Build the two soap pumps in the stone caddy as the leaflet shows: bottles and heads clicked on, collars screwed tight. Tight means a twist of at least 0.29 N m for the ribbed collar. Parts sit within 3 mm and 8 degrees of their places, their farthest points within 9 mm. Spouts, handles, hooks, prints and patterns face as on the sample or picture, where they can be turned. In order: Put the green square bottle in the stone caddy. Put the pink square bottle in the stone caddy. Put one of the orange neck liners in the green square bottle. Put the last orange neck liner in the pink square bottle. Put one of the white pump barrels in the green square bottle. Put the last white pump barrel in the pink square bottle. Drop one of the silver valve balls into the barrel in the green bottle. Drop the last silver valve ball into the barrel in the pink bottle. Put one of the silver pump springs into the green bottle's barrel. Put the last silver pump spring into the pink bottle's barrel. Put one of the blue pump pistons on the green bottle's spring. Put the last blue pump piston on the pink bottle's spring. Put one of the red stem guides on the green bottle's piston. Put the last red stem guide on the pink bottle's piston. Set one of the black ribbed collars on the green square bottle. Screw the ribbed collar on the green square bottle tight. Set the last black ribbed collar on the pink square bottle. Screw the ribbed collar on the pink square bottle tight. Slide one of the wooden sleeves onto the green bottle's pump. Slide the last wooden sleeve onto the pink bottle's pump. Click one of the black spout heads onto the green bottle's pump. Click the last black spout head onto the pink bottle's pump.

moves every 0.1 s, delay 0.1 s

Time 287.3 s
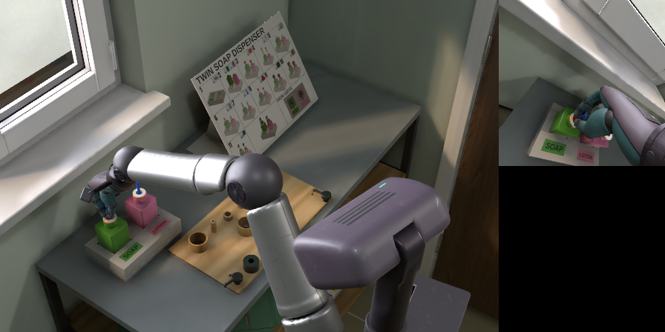C542 R419799546501600500429500570002t516538624i524553625m506557624r490543556l478542551e505713479

R503505498
hold
hold
hold
hold
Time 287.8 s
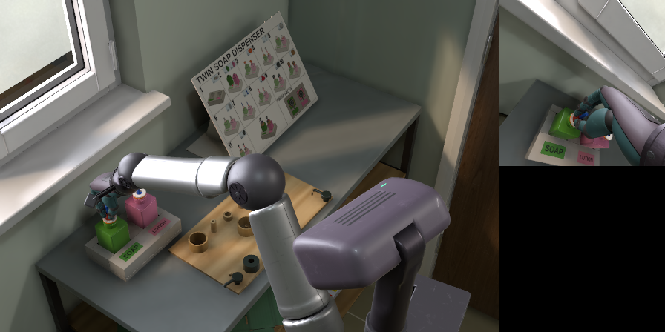C542 R419800546497600504429495570002t516538624i524554625m506557624r490543556l478542551e505712477

hold
R503502500498499505500t500510496m500495498
R504499500498499510500
R504498500500499512500
R503497499504500511500i498495498
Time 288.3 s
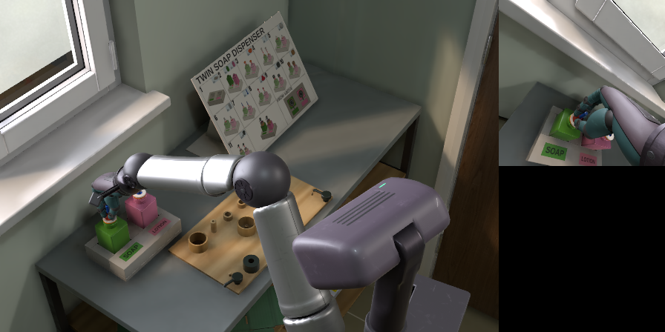C542 R419800546490600502429492569003t516538624i524554626m506557624r490543556l478542551e508711479

R502498498506500508500
R502499497506500506500
R501500498504500504500
R501500499
R502501499500500500500
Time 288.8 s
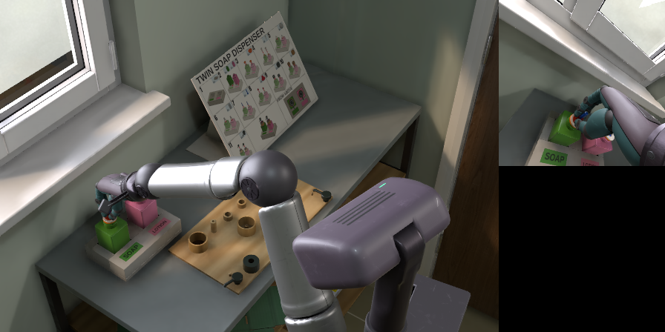C542 R419799545480598509430480568003t515537624i523553625m507557625r490543556l478542551e511709477

R502501499499500499500
R501502500496500497500
R500503501495500495500
R499505501494500494500
R499506501495500495500
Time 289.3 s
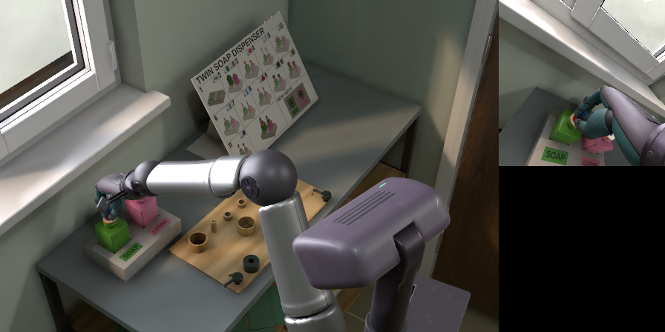C542 R419800545484599505429485569003t515538623i523553625m507558625r490543556l478542551e511710478

hold
R500506500498500498500
hold
hold
hold
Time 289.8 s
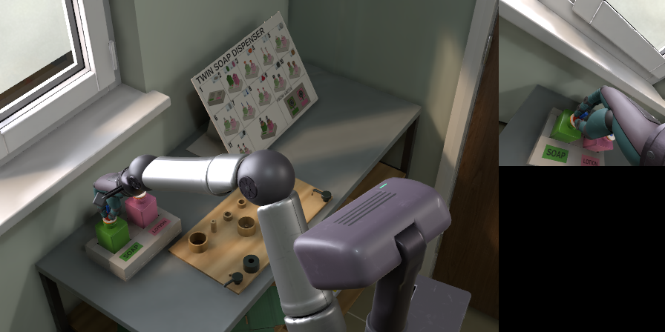C542 R419800546487599502429490570003t515537623i523553625m506557624r490543556l478542551e509711480

hold
hold
hold
R501503500t501508498i499497499m500496499
R501500500t500503500i500499500m500499500
Rt500499500i500501500m500501500
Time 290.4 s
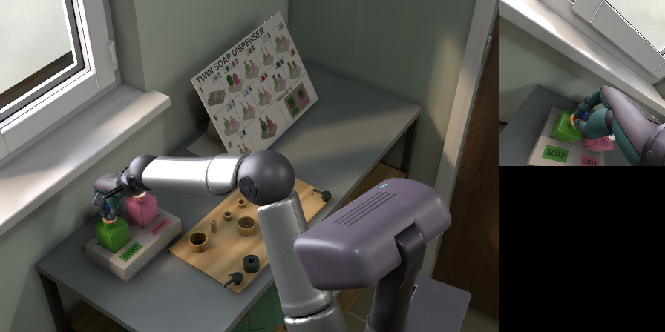C542 R419800546488599502429490570003t515537623i523553625m506557624r490543556l478542551e509712480

R501499499t500497500i500503500m500503500
R502495499t500495500i500505500m500505500
R502488499t500492500i500512500m500508500r500498503l500499501
R501476500r500497504l501498505
R503466501i500506500m500502501r500498506l500499504
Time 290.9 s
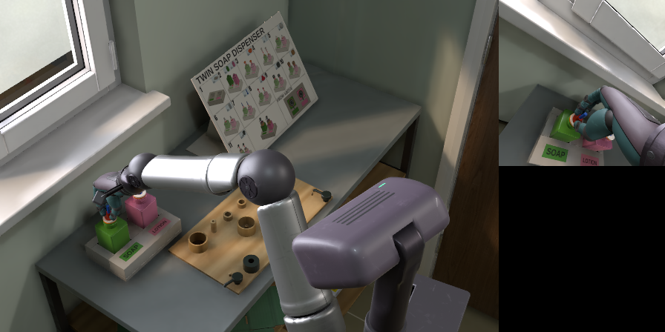C542 R419799546488599501429491570014t515532624i524559625m506563625r490542557l478542551e510711480

R516467507500498500500t500499501r500499503l500499503
R532475514500496500500r500500502l500500502
R547491521500492499500r500500502
R556505525500489498500l500500502
R559514527500486498500r500500502
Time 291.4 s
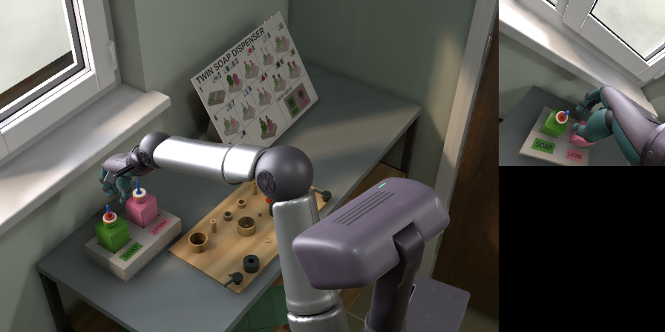C542 R427788550488599501426491567022t514528625i524565625m506565626r490540562l478540556e519708480

R560517528500485498500r500500502l500500502
R560518528500484498500r500500502
R560518527500484498500r500500502
R560519527500483498500e548529528
R560518527500483498500l501499501e545531526
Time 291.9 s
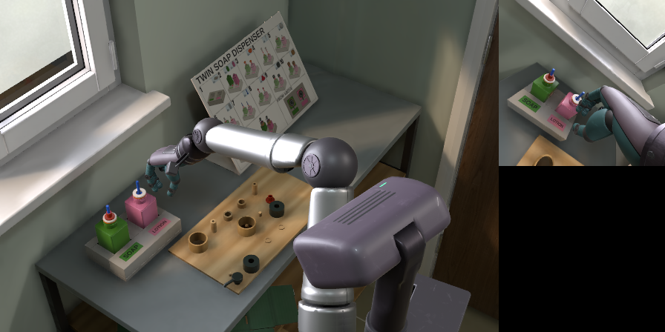C542 R453795561492600499413494549021t515528625i524565625m506565626r490540565l478540559e540715492

R561519527501483498500e541532524
R561518527501484498500e536532521
R560519527501484497500
R560518527501484497500
R560519527501484498500
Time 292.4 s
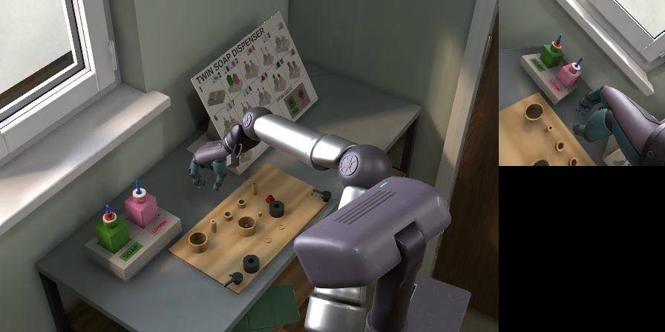C542 R478803574496600498404496527021t515528625i524565625m506565626r490540566l479539560e557728501

R560518526501484498500
R559519526501484498500
R558520525501485498500
R550527522501488498500
R539533517501492499500
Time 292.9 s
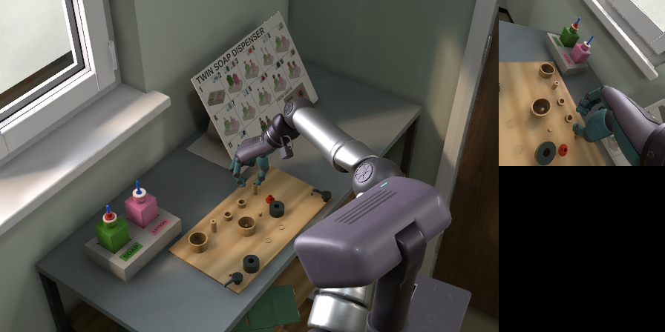C542 R504812585499600499400499503021t515528625i524565625m506565626r490540566l479539560e565743509

R524531510501495499500
R512524504
R504514501
hold
R500501499
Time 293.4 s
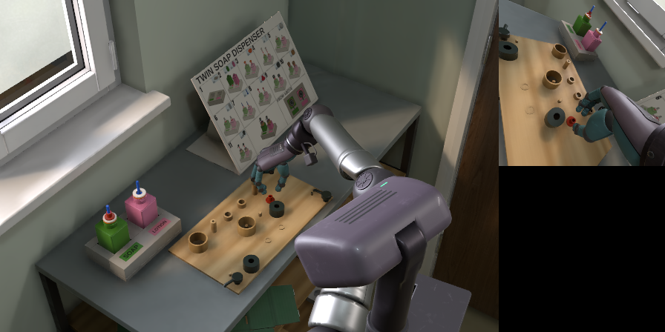C542 R514823590500600500400500495021t515528625i524565625m506565626r490540566l479539560e566753513

hold
hold
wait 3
R499499498
hold
hold
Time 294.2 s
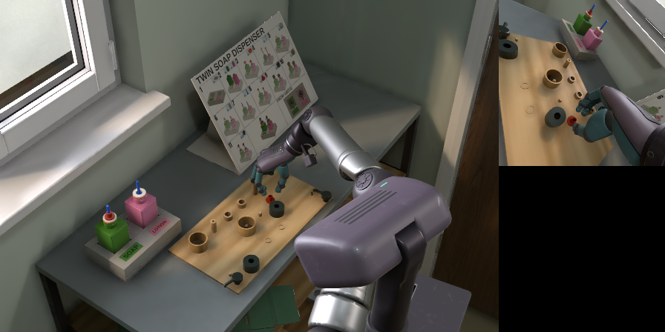C542 R514824590500600500400500495021t515528625i524565625m506565626r490540566l479539560e566753513

hold
R500505499
R500511499
R500515499
R500514499
R500511499
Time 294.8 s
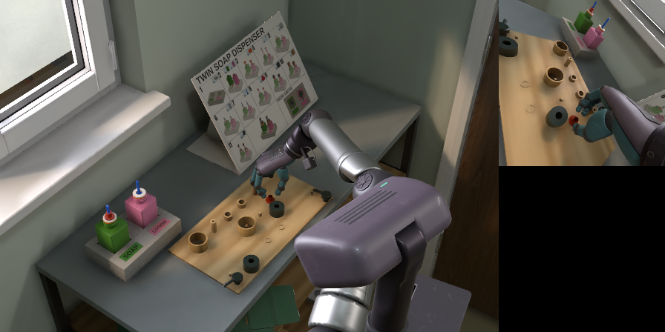C542 R514827590500600500400500495021t515528625i524565625m506565626r490540566l479539560e566754513

R500507499
hold
hold
hold
R501500499t500507500i500495500m500494500
hold
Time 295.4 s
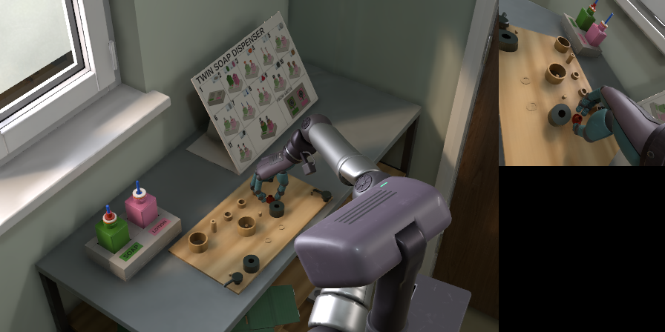C542 R514830590500600500400500495021t515528625i524565625m506565626r490540566l479539560e566756514

Rt500507500i500495500m500494500
Rt500506500i500495500m500494500
Rt500506500i500495500m500494500
Rt500501500i500495500m500500499
Rt500505499i500499500m500498499
